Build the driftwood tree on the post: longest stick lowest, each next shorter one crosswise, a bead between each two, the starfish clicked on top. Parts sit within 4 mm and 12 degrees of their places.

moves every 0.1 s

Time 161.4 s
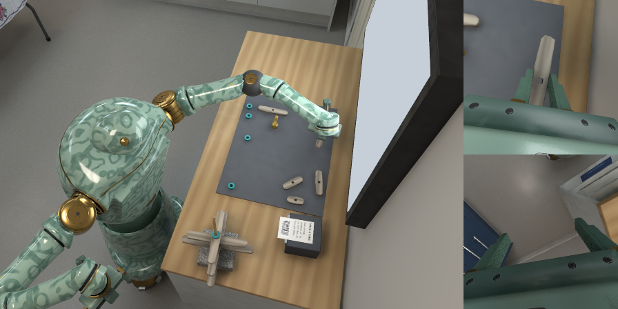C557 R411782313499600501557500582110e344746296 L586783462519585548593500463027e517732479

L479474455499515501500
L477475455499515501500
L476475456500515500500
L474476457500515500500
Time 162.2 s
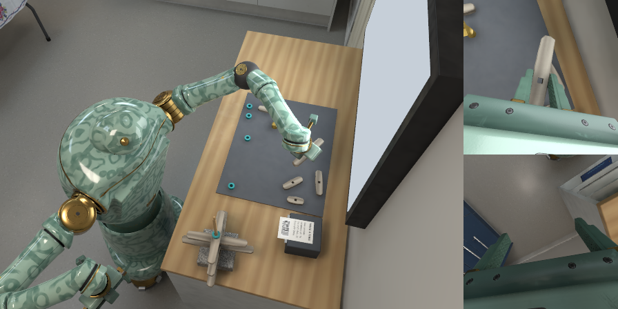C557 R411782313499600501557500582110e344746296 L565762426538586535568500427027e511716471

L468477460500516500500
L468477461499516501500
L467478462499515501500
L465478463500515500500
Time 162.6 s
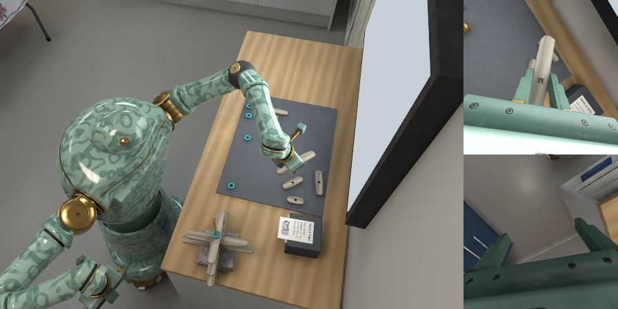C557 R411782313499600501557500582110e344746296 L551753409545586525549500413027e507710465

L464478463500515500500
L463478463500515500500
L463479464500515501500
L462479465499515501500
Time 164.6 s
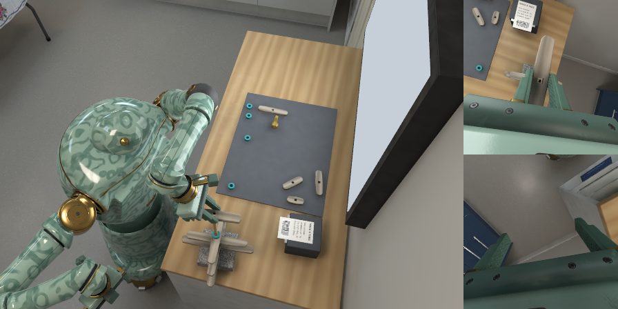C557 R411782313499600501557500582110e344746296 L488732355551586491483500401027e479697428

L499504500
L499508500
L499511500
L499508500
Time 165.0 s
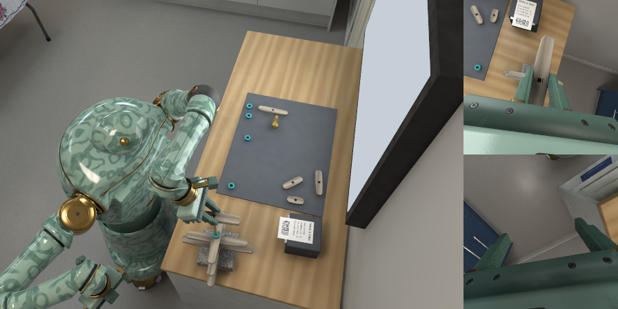C557 R411782313499600501557500582110e344746296 L488735354551586491483500401027e480698428

L500503501
hold
L499501501
L499502500
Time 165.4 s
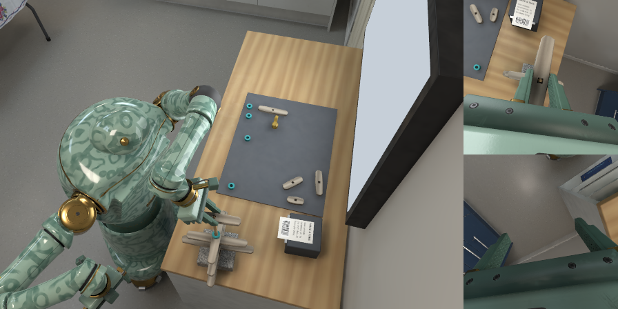C557 R411782313499600501557500582110e344746296 L488736354551586491483500401027e481699428

hold
hold
hold
L499514501
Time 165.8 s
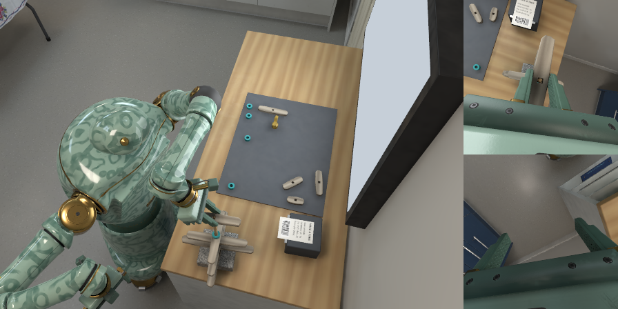C557 R411782313499600501557500582110e344746296 L488737354551586491483500401027e481699428

L500530501
L500541501
L499543500
L499540500
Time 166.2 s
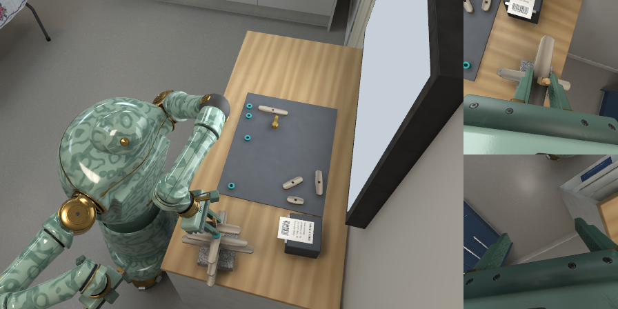C557 R411782313499600501557500582110e344746296 L488755354551586491484500401027e487705426

L499535501
L500526501e511516495
L500517501
L499508501
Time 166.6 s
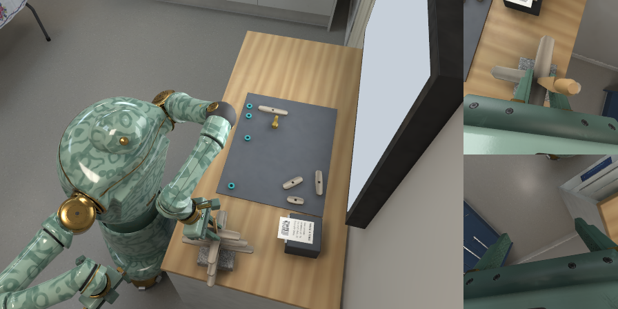C557 R411782313499600501557500582110e344746297 L488765354551586491484500401027e491712424

hold
hold
L499500500500500501513
hold
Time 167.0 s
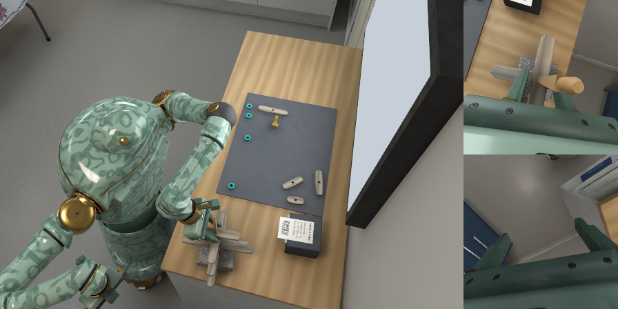C557 R411782313499600501557500582110e344746297 L488765354551586491484500401040e492712424

L500499500500500500500
hold
hold
hold
L488491503
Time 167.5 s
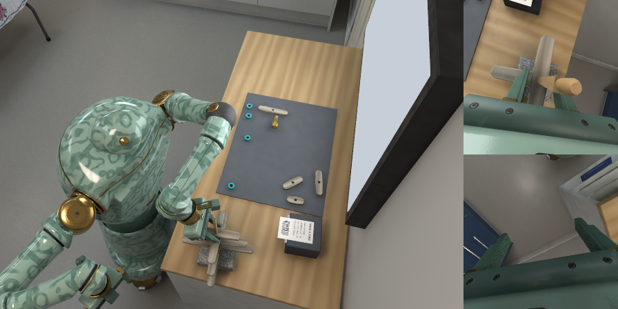C557 R411782313499600501557500582110e344746297 L488765354551586492484500401040e492712424

L477483507
L476477519500501500500
L483478532500504500500
L498484542500509500500
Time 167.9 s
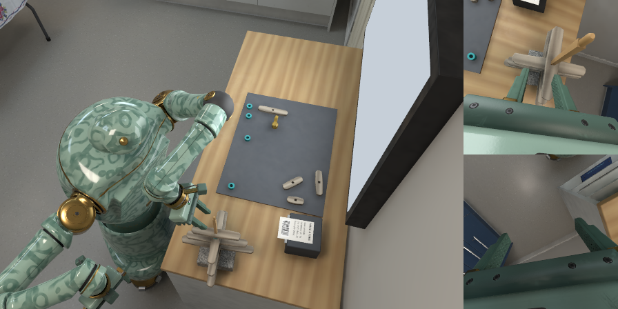C557 R411782313499600501557500582110e344746297 L479756364551585489479499402040e490706429

L510491547501514501500
L515496547501517501500
L515499545501518500500
L515500543501519500500
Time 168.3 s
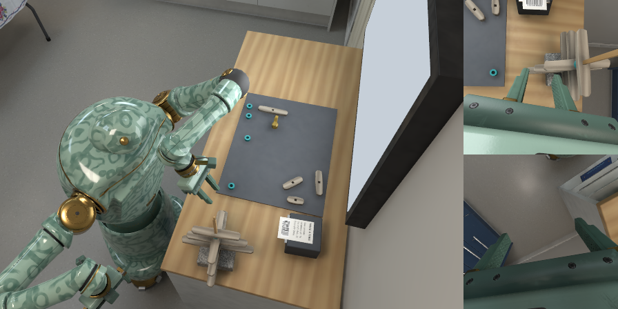C557 R411782313499600501557500582110e344746297 L485754383546585477455500411040e502705451

L515501543501520501500
L515504544500519501500
L515505544500519500500
L514507543501519500500
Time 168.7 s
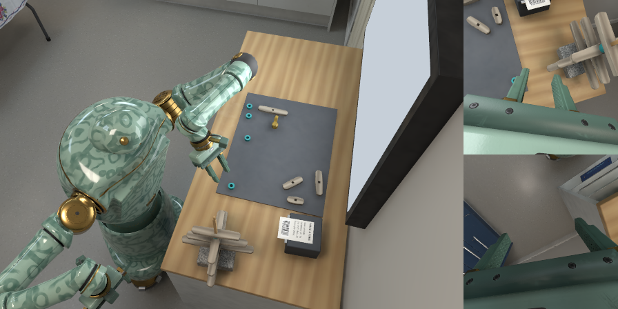C557 R412782313499600501557500582110e344746297 L492756401538585464432500427040e510714478

L514508543501519500500
L514509542500519501500
L513511542500518501500
L513512542500518500500
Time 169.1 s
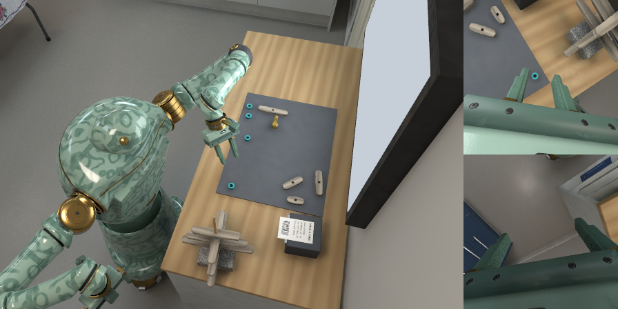C557 R412782313499600501557500582110e344746297 L498761419526586455414500449040e507730507

L513513541500519500500
L513515541501519500500
L513516541501519500500
L513517540500519500500
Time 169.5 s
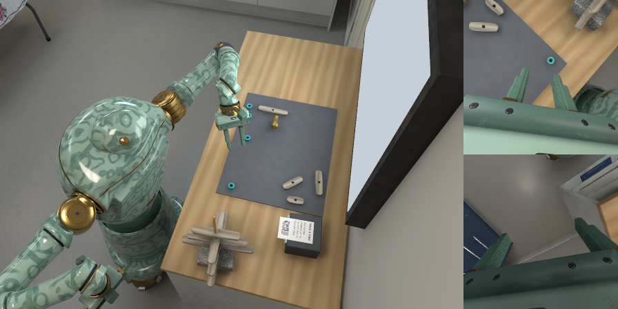C557 R411782313499600501557500582110e344746297 L504767437513586450403500475040e492745529

L513518540500519500500
L513519540501519500500
L512520539501519499500
L511522538500519499500e476512512
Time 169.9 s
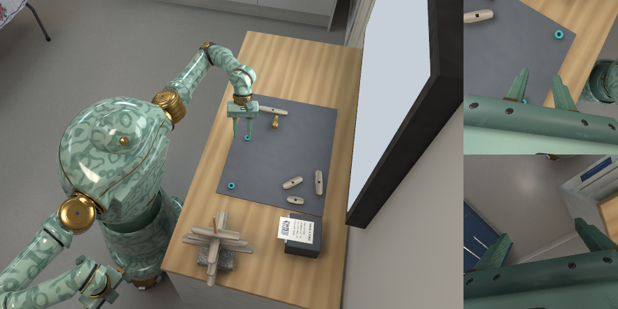C557 R411782313499600501557500582110e344746297 L510776453499586448400500502040e477754539

L511524537500519500500e482511508
L511528534501517500500
L510532530501514500500
L506530521501509499500
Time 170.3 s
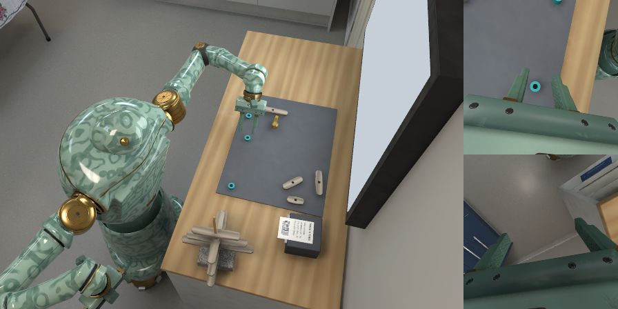C557 R411782313499600501557500582110e344746297 L514788467487585450403499525040e470757542

L503525511501504499500
L501514504
hold
L499500500500500500500
hold
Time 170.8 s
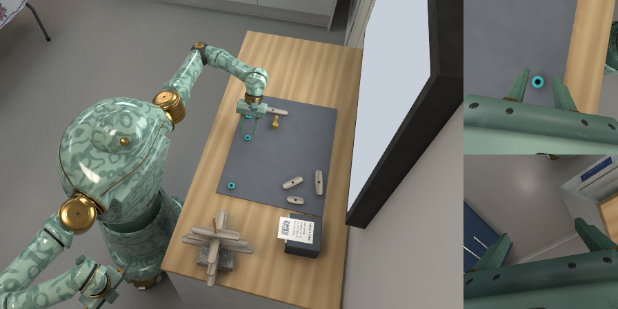C557 R411782313499600501557500582110e344746296 L515793469486586450404500527040e468757543

L500502500
L500512502
L499523504
L499526504e495504502
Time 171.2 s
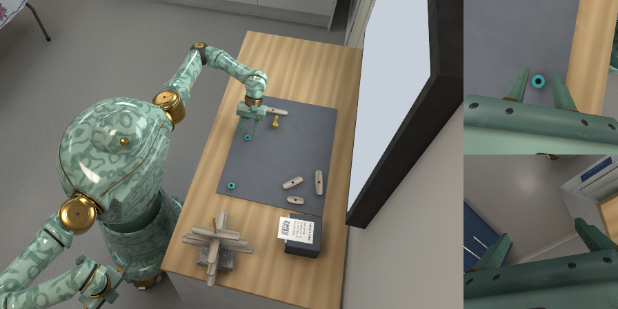C557 R411782313499600501557500582110e344746296 L515799469486586450404500527040e467757543

L499521502e497504501
L500512500
hold
hold
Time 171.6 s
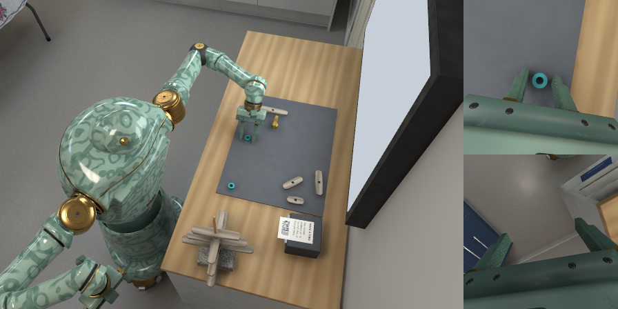C557 R411782313499600501557500582110e344746297 L515805470486586450404500527040e467758544

hold
L499499501500500500460
hold
hold
hold
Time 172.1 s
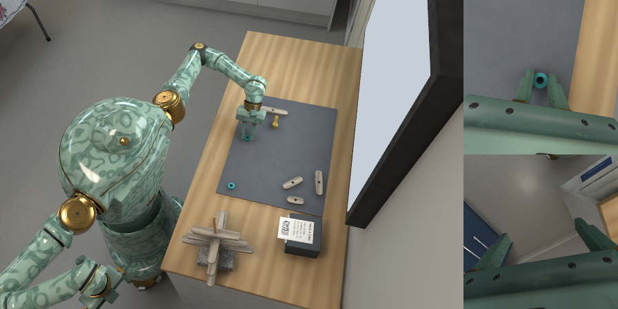C557 R411782313499600501557500582110e344746297 L515805470486586450404500527024e466758544

hold
hold
L500486497
L499472493
L496462484500501500500
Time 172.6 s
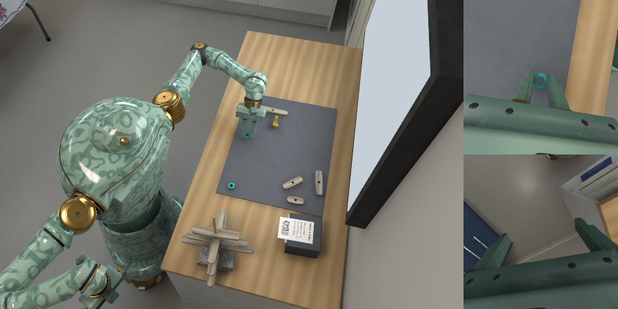C557 R411782313499600501557500582110e344746297 L515799469486586451404500527024e467757543

L494459474500502500500
L492462465500504500500
L490466459499505500500
L489469456499505500500
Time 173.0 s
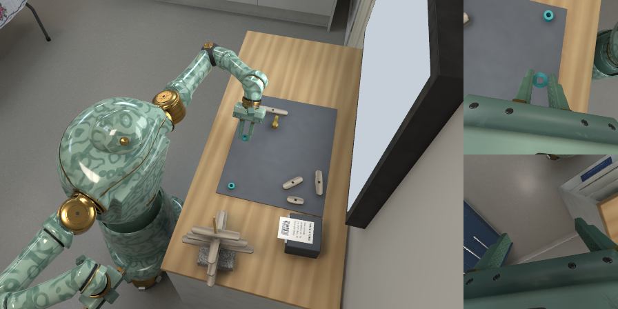C557 R411782313499600501557500582110e344746296 L511781453484586452405500532024e479754539

L488470455499505500500
L488471454499506500500
L489471455499506500500e538479468
L489471455500506500500e535476466
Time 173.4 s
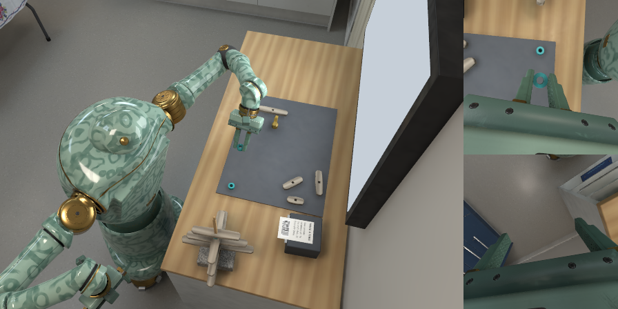C557 R412782313499600501557500582110e344746297 L506769433480586453408500540024e495747526

L489471455499505500500e532476462
L489472455499505500500e529477459
L489471455499505500500e524477457
L488470455499505500500e520475454
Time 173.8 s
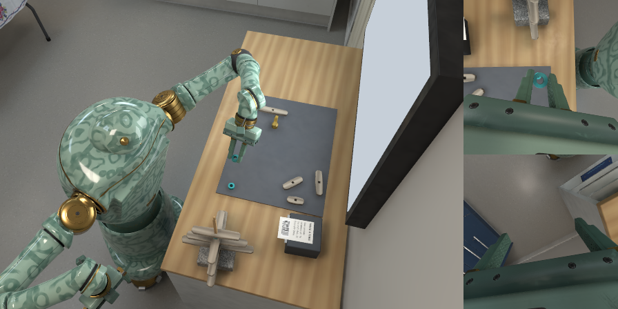C557 R412782313499600501557500582110e344746296 L501758416476586455411500547024e508736509

L489471455499505500500e516475452
L489471454499506500500e512476452
L489471455499506500500
L489472455499505500500
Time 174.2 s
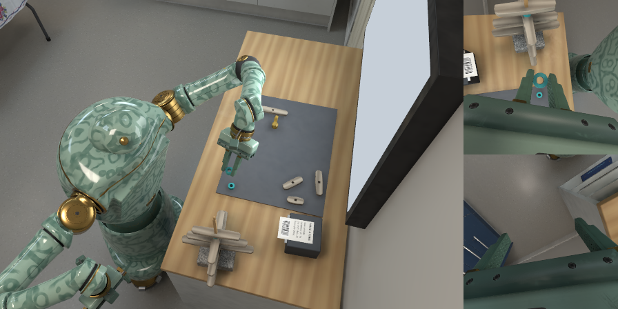C557 R411782313499600501557500582110e344746297 L495744394472586458416500555024e513725488

L489472455499505500500
L489471455499505500500
L489471455499505500500
L489474453499505500500
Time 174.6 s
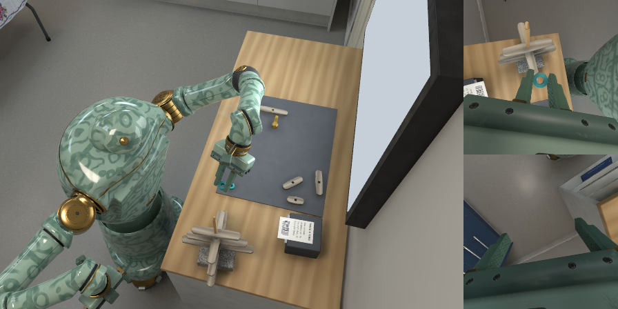C557 R411782313499600501557500582110e344746296 L490732375468586460421499561024e512716466

L489479452499504499500
L489489454499502499500
L490498459
L494507471499500500500
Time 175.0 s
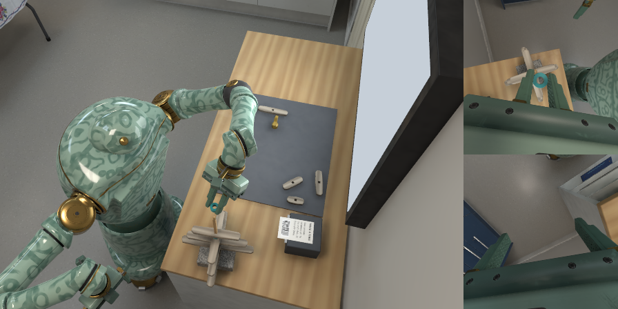C557 R411782313499600501557500582110e344746296 L485729356467586461423500564024e504712445

L497512483
L499509493
hold
hold
hold
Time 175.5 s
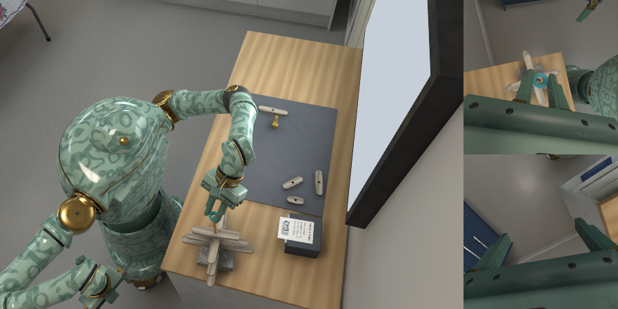C557 R411782313499600501557500582110e344746297 L485732353467586460423500564024e504713441

hold
hold
L500502501
L500505502
L500509502
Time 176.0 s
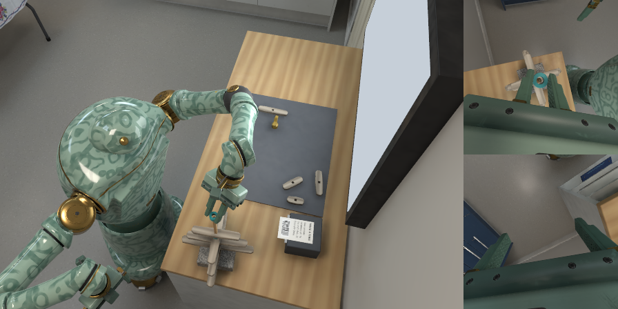C557 R411782313499600501557500582110e344746297 L485733353467586460423500564024e505714442

L499511502
L499508501
hold
hold
L499500500
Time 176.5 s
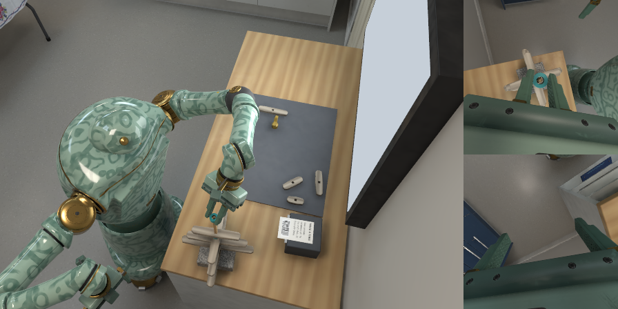C557 R411782313499600501557500582110e344746297 L485736354467586460423500564024e506716443

L499502500
hold
L500501501
hold
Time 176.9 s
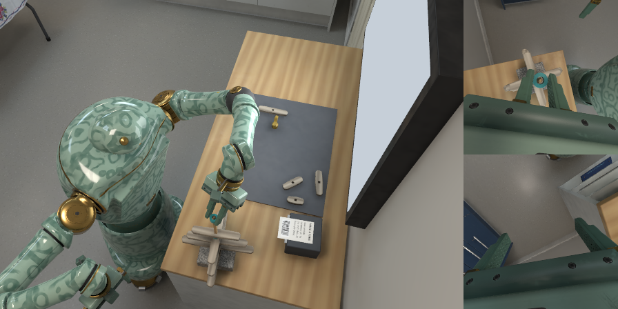C557 R411782313499600501557500582110e344746297 L485737354467586460423500564024e506716443

hold
hold
L499512500
L499526500
L500536501
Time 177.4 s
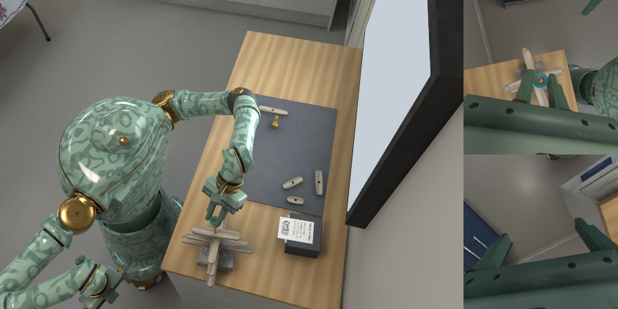C557 R411782313499600501557500582110e344746297 L485742353467586460423500564024e508719444

L500539501
L499536501e509517504
L499530501e506512502
L499522501
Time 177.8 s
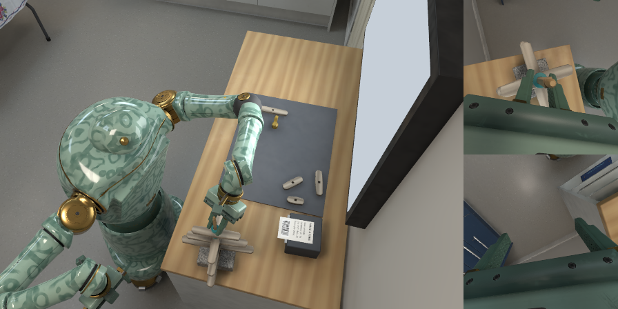C557 R411782313499600501557500582110e344746297 L485758353467586460423500564024e512727445

L499515501
hold
L500502501
hold
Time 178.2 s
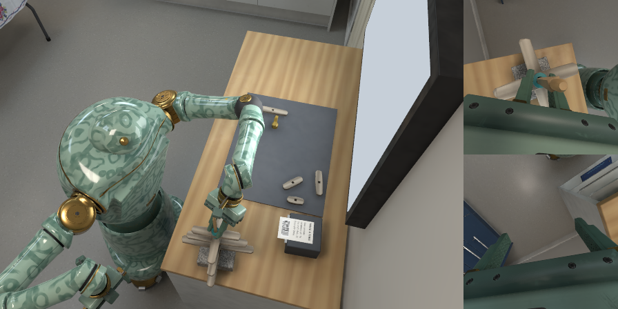C557 R411782313499600501557500582110e344746297 L485761353467586460423500564024e513729446

hold
L500500501500500500500
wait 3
L500500501500500500516
hold
hold
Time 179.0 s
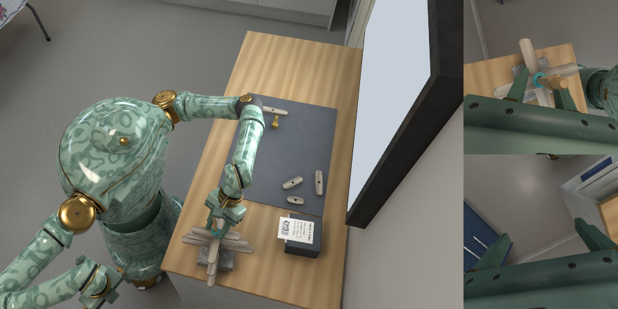C557 R411782313499600501557500582110e344746297 L486762354467585460423500564040e513729446

hold
L499498500
hold
hold
hold
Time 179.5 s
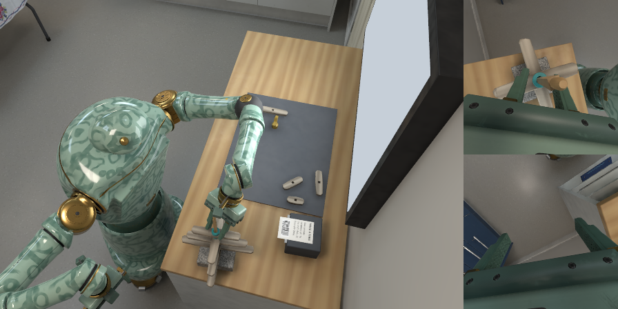C557 R411782313499600501557500582110e344746297 L485761353467585460423500564040e513729446

L507492509501500500500
L515485519
L523483530500499500500
L528487538500497500500
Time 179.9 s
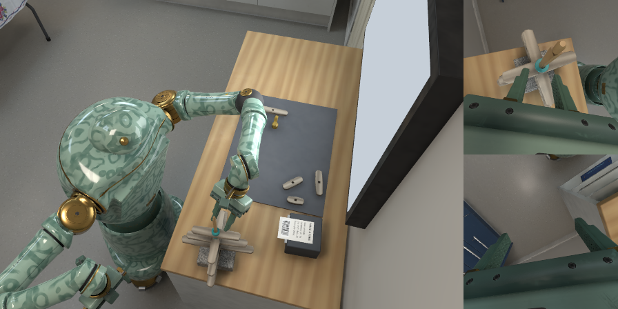C557 R411782313499600501557500582110e344746297 L491757361467586460422500563040e514727453

L530494543499493501500
L530501544499488501500
L528506542499484501500
L526508539498482501500
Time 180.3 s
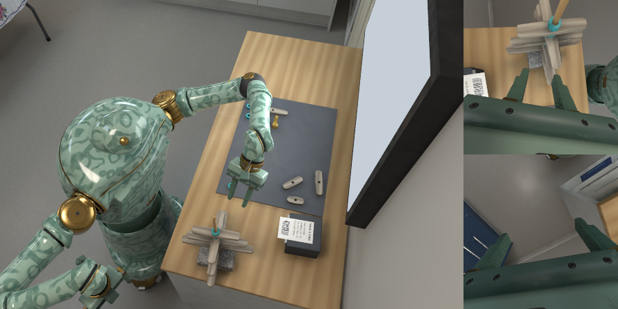C557 R412782313499600501557500582110e344746297 L504756378473584454413500550040e517730474

L525509539498482501500
L524508539499482501500
L523508539499481500500
L522508540498481500500
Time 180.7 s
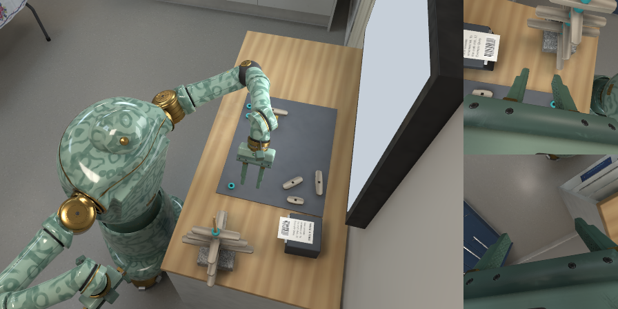C557 R411782313499600501557500582110e344746297 L515760395487583445403500524040e515735494

L522509541498482500500e483509544
L521509541498482500500
L520509541498481500500
L520509541498481500500
